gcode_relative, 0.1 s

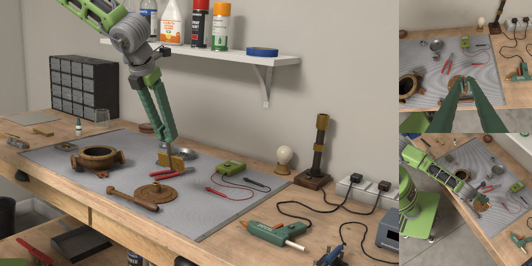R 796 -42 220, 31 36 -88, 76 -64 0, 7. Camera 756 -1140 549, 12 95 -28, 99 -11 5

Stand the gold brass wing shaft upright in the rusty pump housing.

G91 G1 X-14.0 Y16.3 Z2.3 A-0.8 B0.8 C-0.4 S0.0
